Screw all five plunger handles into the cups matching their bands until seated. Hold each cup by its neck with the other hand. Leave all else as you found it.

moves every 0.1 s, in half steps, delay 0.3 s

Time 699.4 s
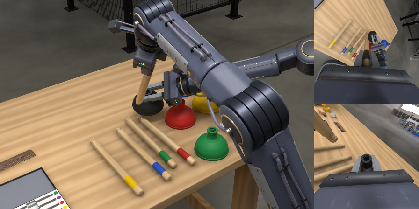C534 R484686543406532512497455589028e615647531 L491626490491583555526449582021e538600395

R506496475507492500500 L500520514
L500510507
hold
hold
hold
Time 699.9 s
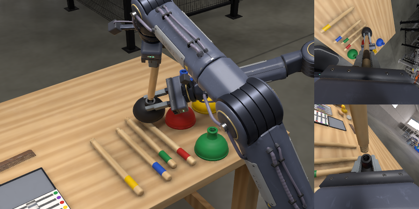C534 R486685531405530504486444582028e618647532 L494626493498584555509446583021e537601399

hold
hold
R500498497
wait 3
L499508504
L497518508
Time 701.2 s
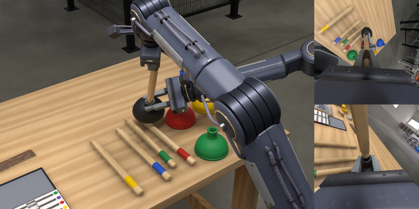C534 R485685531405530504486444582028e617647532 L493629495498584555509445583021e536602400

L502502501500504503500
L502500501498520513500
L500498503496536524500
L502498504495544531500
L503500502496548534500
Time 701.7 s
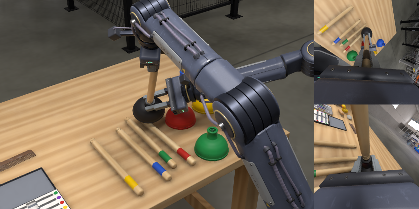C534 R486685531405530504486444582028e618648533 L493630496498584555512446583021e536602400

L503498502495550535500
L503498502495552535500
L503498502495554535500
L506500502494556537500
L506498502494558540500
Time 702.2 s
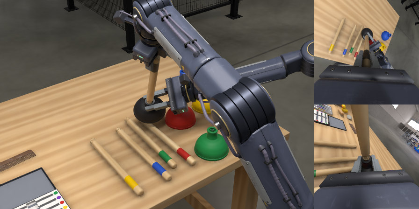C534 R485685531405530504486444582028e618648533 L494630497496585552558460571021e535603402

R501498498500500500506 L506500502493562541500
L506500502492568546500
L507500500492576550500
L508500499493582556500
R502498497 L508500499490590559500
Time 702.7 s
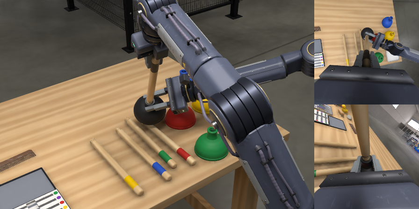C534 R485685531405530504486444582031e617648532 L495631498492587549597495524021e534604403

L509500497490594564500
L508502496490598566500
L506502495490594564500
L505502493491592562500
L505502493490588559500
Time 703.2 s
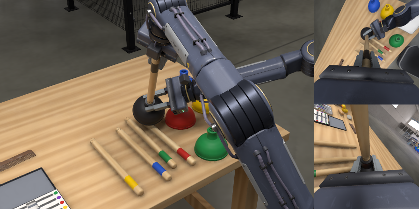C534 R485685531405530504486444582032e617648533 L496631498486585550580539455021e534603400

L503502492492586558500
L502502494492586558500
L500502493492586558500
L500498490490586559500
L500494490491580555500
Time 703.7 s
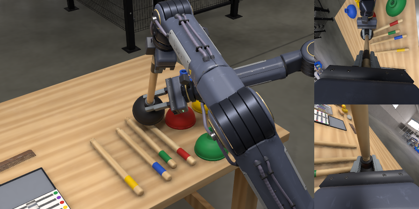C534 R485685531405530504486444582032e617648533 L497632497484582555496556417021e533603393

L501494491495552535500
R503500502500500500500 L502494494498520513500
L502494497500504503500
hold
L501498498
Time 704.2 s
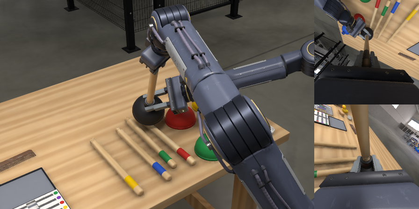C534 R485684531405530503485444582032e618648532 L497632495486579559430534438021e531603388

R502502501
hold
L502496497
R502500501500500500490 L502496497500500500511
hold
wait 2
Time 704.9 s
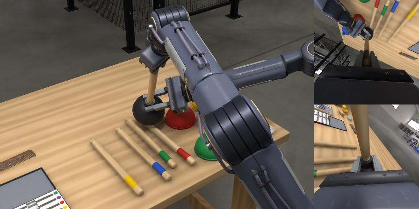C534 R485685531405530503485444582032e618648532 L497633495486579559430534438021e531604388

hold
hold
L501500498501498498500
L501496498503470478500
L499490494504432452500
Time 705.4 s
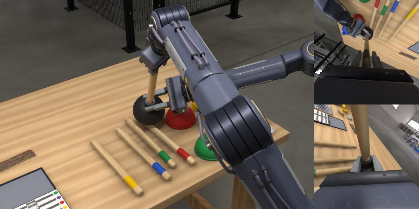C534 R485685532405530503485444582032e617647532 L497632495486579559429534438032e531603388

L500486497507410434500
L500488497509406431500
L500488497510404429500
L500488497511404428500
L501492498512404430500
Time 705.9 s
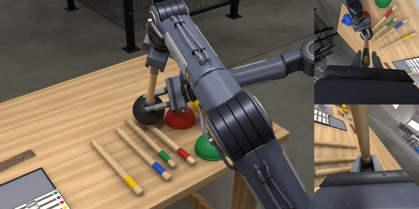C534 R485685531405530503485444582032e617647532 L496630495487582556491555417032e532603392

L501496498512402433500
R502498497 L501498498512402433500
L501498498511402435500
L501498498511402435500
L503498500511402435500
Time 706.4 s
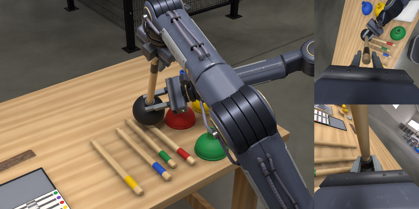C534 R485685531405530503485444582032e617647532 L496629495490583555583538458032e534602394

L502498497511402435500
L501500498511402435500
L501500498511400435500
L503498500513402436500
L501498498513402436500
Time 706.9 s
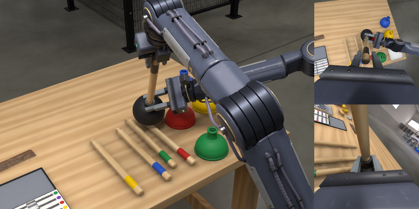C534 R485685531405530503485444582032e617648532 L496629495490583555593488535032e537601395

L502498497511402435500
L502498497511404435500
L501498498512402433500
L501498498513402436500
L503500500513402436500
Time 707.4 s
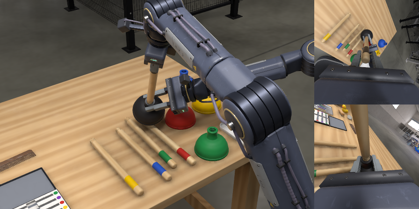C534 R485685531405530503485444582032e617648532 L496629495490583555504445584032e541599397

L503498500511402435500
L501498498511402435500
L501500498511402435500
L502500497512406438468
L502498497508434457500
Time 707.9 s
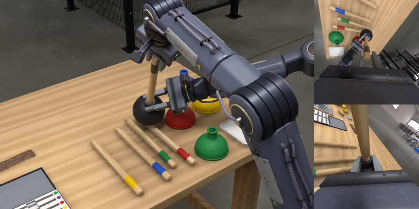C534 R485685531405530503485444582032e617648532 L496629495490583555415464538032e544598399

L501498498504470481500
hold
hold
hold
L502498497500502503500
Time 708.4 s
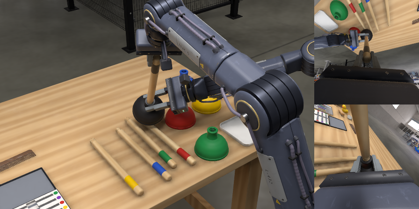C534 R486685531405530503485444582032e617648532 L496629495490583555401493492021e545598399

L502498497497532522500
L501500498491572548500
L501500498489598565500
L501500498488604570500
L501498498488602570500
L501498498488602570500
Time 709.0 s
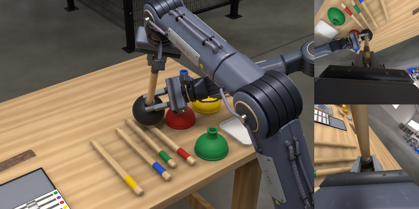C534 R486685531405530504485444582032e617648532 L496629495490583555404478516021e544598399

L501500498488600567500
L501500498488602570500
L501500498488604570500
L501498498488602570500
L500498500488604570500
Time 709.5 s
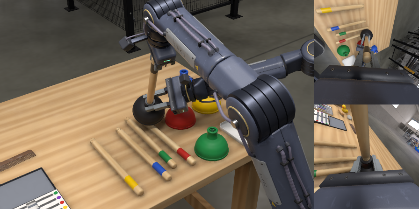C534 R485685531405530503485444582032e617647532 L496629495490583555480444580021e541599397

L500500500488602570500
L503500500488602570500
L503498500488602570500
L501498498488602570500
L500500500488602570500
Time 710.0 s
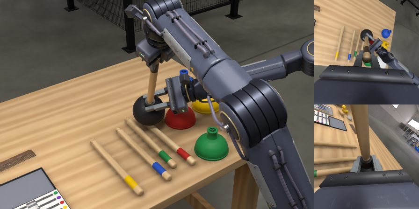C534 R486685531405530503485445582032e617647532 L496629495491583555579472555021e538600396

L501500498488604570500
L501500498488602570500
L501498498488602570500
L503498500488602570500
R501498498503502500500 L500500500487604571500
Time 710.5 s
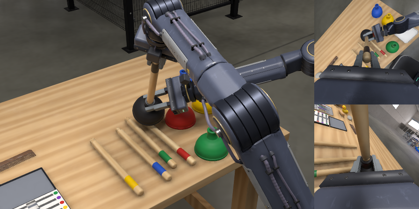C534 R485685531405530503485445582032e617648532 L496629495491583555590531468021e535602395

L501500498489604572500
L501500498488602570500
R503496500 L503498500489602568500
L502500501489602568500
L501500498489602568500
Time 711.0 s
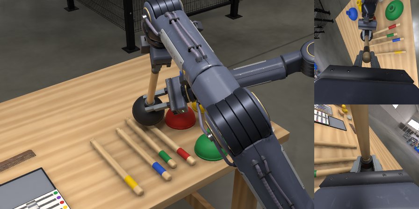C534 R485685531405530504486444582031e617649533 L496630495490583555500555417021e532603394

L501498498492568546500
L501498498497532522500
hold
R501498498499498502500 L501498498500500500500
hold
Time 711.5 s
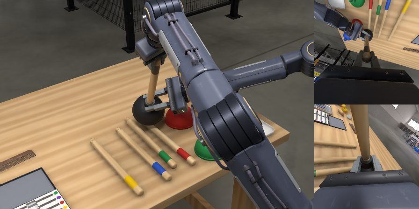C534 R485685531405530504486444581031e617648533 L496630495490583555415522452021e528605393

hold
L502498497500500500511
hold
hold
hold
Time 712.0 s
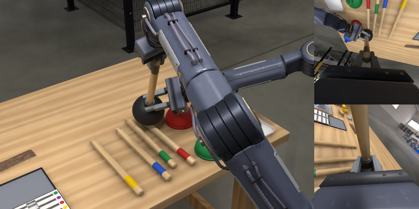C534 R485685531405530504485444581031e617648532 L496630496490583555414521453021e528605393

L503498500501498498500
L503500500504468481500
L501500498506432456500
L501498498510412441500
L501498498513404436500
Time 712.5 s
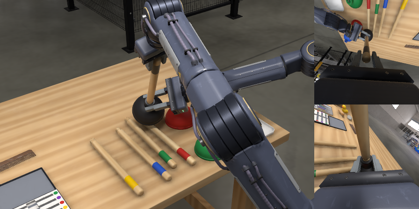C534 R485685531405530503485444582031e617648533 L496630496490583555416523451032e528605393

L503498500513404436500
L502498497511404435500
L502498497510406436500
L502498497512404438500
L503498500512404438500
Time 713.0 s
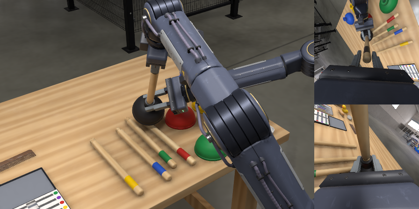C534 R485685531405530503485444582031e617648533 L496630496490583555506556417032e532603394

L501498498510406436500
L501500498510406436500
L501500498511402435500
L503498500512404438500
L503498500511404435500
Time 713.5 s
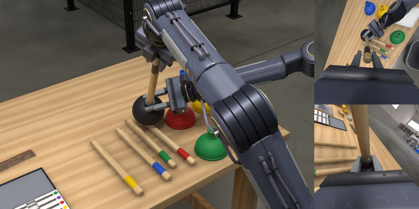C534 R485685531405530503485444582031e617648533 L496630495490583555589533467032e535602395

L504498498511404435500
L500500497512404438500
L501498498512404438500
L501498498512406438500
L502498497511404435500
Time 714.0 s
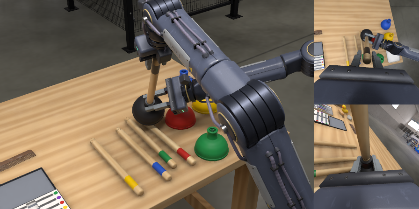C534 R485685531405530503485444582031e617648533 L496630496490583555589483542032e537601396

L504498498511404435500
L501498498511404435500
L501500498512404438500
L501500498512404438500
L502498497513404436500
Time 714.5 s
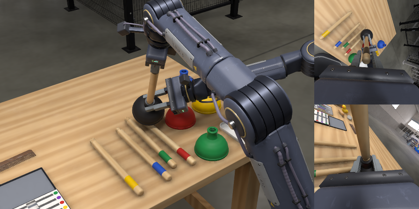C534 R485685531405530503485444582031e617648533 L496630495490583555508445583032e540599397

L501498498511402435500
L501498498511404435500
L503498500512404438500
L502498497512406438468
L502498497508434457500
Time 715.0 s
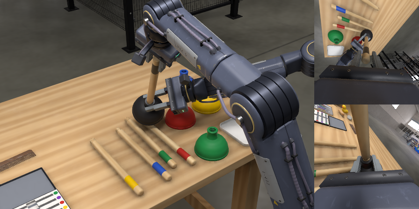C534 R485685531405530503485444582031e617648533 L496630495490583555419461543032e543599399

L501500498504472481500
hold
hold
hold
L501498498500502503500
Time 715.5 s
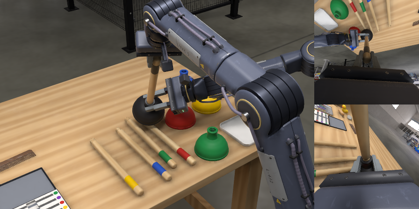C534 R485685531405530503485444582031e617648533 L496630495490583555401495490021e546598400

L501498498497534522500
L501500498490572549500
L501500498489598565500
L501500498489602568500
L501500498488600567500
L503500500488602570500
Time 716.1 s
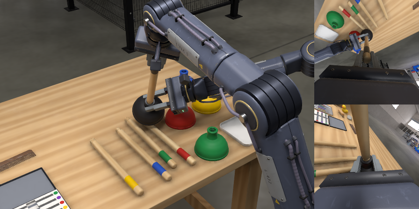C534 R485685531405530503486444582031e617648533 L496630496490583555411468533021e544598399

L501500498488602570500
L501500498488604570500
L500498500488604570500
L500498500488604570500
R502498497500500500500 L500500500488604570500
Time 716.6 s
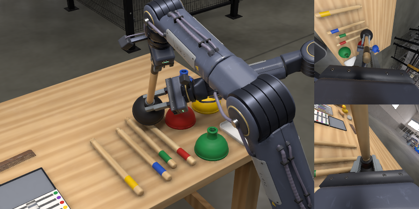C534 R485685531405530503486444582031e617648533 L496630496490583555488444582021e542599397

L501500498488602570500
L503500500488602570500
L503500500489600568500
L501500498489602568500
L501500498488604570500
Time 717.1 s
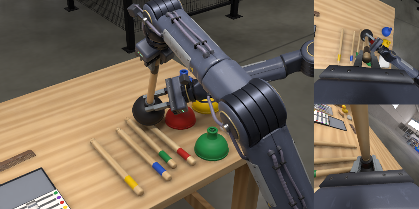C534 R485685531405530503486445582031e617648533 L496630496490583555584477549021e538600396

L500500500488602570500
R503496500 L502500501489600568500
L500500500489602568500
L501498498488604570500
L501500498488602570500
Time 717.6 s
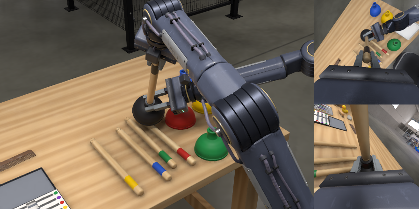C534 R485685531405530503486445582031e617648533 L496630496490583555585535462021e535602395

L503500500488602570500
L503500500488604570500
L501500498488602570500e478512500
L501500498488604570500
L501500498489602568500
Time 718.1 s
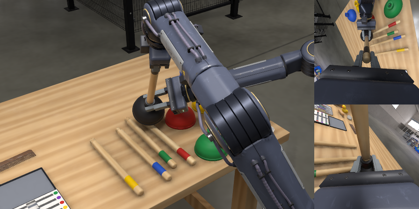C534 R485685531405530503486444582031e618648533 L496630496490583555482553417021e531604394

L501500498491570548500
L501500498496530519500
L501500498499506504500
hold
hold
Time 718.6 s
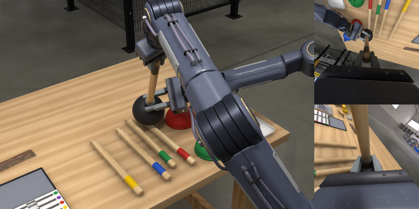C534 R485685531405530504486444582031e618648533 L496631496490583555416523451021e528606393

L501498498500500500511
hold
hold
L503500500
hold
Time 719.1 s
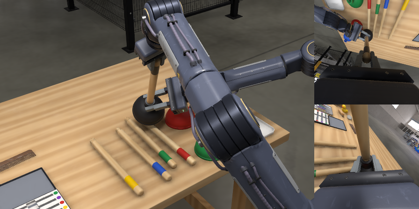C534 R485685531405530504486444582031e617648532 L496631496490583555415523452021e528606393

hold
L501498498501496498500
L501498498503466478500
L501498498509428452500
L503498500512404438500
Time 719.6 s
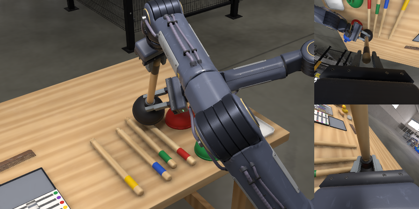C534 R485685531405530503485444582031e618648532 L496631496490583555416523451032e528606393

L504498498512400433500
L502498497512398430500
L501498498512398430500
L501498498512398433500
L501498498512398433500
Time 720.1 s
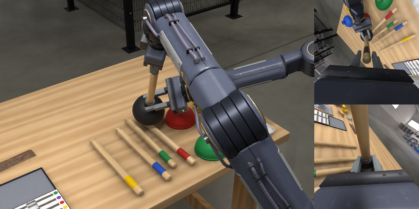C534 R485685531405530503486444582031e618648532 L496631496490583555484554417032e530604394

L502498497511398432500
L501498498512396430500
L503498500512396430500
L503498500512396430500
L502498497512396430500
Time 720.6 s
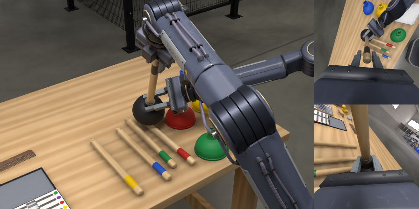C534 R485685531405530503485444582031e617648532 L495631496490583555586535463032e534602395

L502500497514396431500
L502500497514396431500
L501498498512398430500
L500498500512396430500
L503498500512396430500
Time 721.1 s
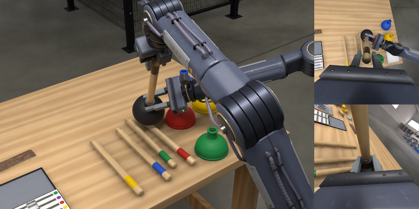C534 R485685531405530503485444582031e618648532 L496631496490583555583476550032e538601396

L504500498512400433500
L501498498514396431500
L501498498512398433500
L501498498512398430500
L501500498512400433500
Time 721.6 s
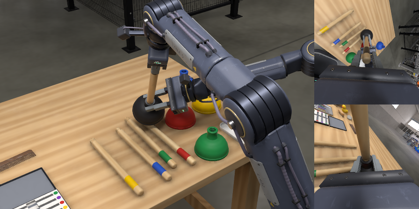C534 R485685531405530503486444582031e617648532 L496631496490583555499444583032e540600397

L501498498512396430500
L502498497512398433500
L501498498512400433468
L501498498509430452500
L501498498503468478500
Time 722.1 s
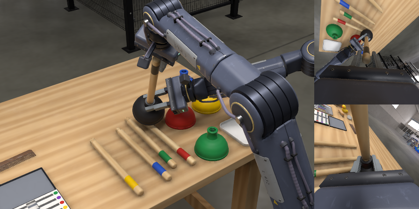C534 R485685531405530503486444582031e617648532 L496631496490583555410469531032e543599399

hold
hold
hold
L501500498500502503500
L501500498496534524500
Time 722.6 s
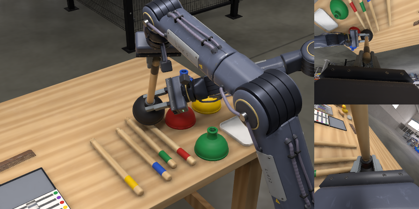C534 R485685531405530503485444582031e617648532 L496631496490583555401495491021e545598401

L501500498492572550500
L501500498489596565500
L501498498489600568500
L501498498488604570500
L501500498488604570500
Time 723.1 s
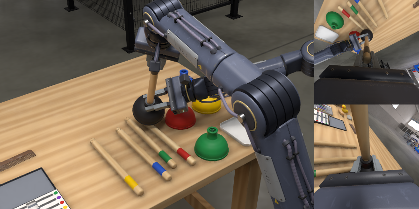C534 R485685531405530504486444582031e617648533 L496631496490583555407473524021e544598400

L501500498488602570500
L501500498488602570500
L501500498488600567500
L501500498488604570500
L501500498488602570500
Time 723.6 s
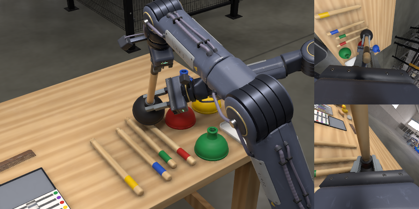C534 R485685531405530504486444582031e617648532 L496631496490583555489444582021e541599398

L501498498488604570500
L500498500487604571500
L500500500487604571500
L501500498489600568500
L501500498488602570500
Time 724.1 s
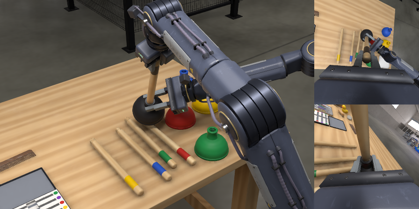C534 R485685531405530504486444582031e617648532 L496631496490583555584477549021e538601396

L501498498488602570500
L503500500488602570500
L501500498488602570500
L501500498488602570500
L501498498487604571500
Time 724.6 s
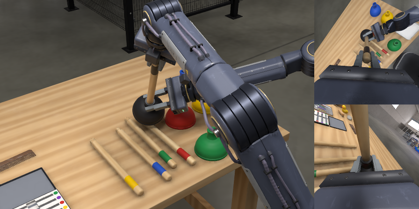C534 R485685531405530503486444582031e617648532 L495631497490583555585536461021e534602395

L501500498488602570500
L503500500488602570500
R501498498 L501498498504470481500
hold
hold
